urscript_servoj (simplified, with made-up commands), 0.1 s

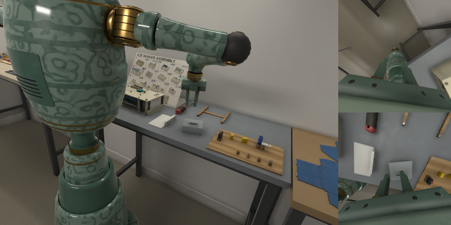R joints 78 73 -96 121 102 -90 48, 355 -340 988, 0 0 -100, 47 -88 0, 28. L joints 96 98 -111 138 104 -93 107, 254 387 1023, 0 0 -100, 61 -79 0, 38. Torso joints 429. Base. Camera -461 -666 1332, 80 43 -42, 50 -86 7
right: servoj([1.3686, 1.2776, -1.6673, 2.1104, 1.7842, -1.5699, 0.8395])
right: rq_move(189)
left: servoj([1.6831, 1.7074, -1.9459, 2.4131, 1.8099, -1.6263, 1.8724])
left: rq_move(167)
set_torso([0.429])
set_base([0.000, 0.000, 0.0000])

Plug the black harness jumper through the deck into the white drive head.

right: servoj([1.3280, 1.4217, -1.6574, 2.0446, 1.7776, -1.4958, 0.7880])
left: servoj([1.6830, 1.7065, -1.9457, 2.4135, 1.8096, -1.6276, 1.8743])
set_base([0.000, 0.000, 0.0001])
